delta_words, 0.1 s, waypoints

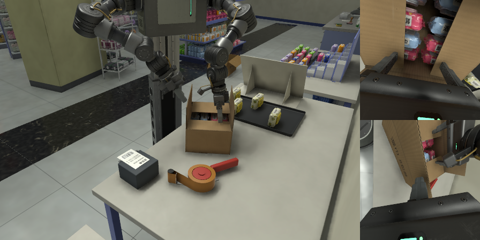R 19 486 1045, 57 82 -7, 81 -57 -11, 0. L 197 577 1073, 14 99 -2, 13 0 99, 110. Base. Camera 1494, 0 49 87, 100 0 0

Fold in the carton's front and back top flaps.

R right 38 down 12 near 6 tipaway 0 open 1 L down 2 cw 1 B500500499
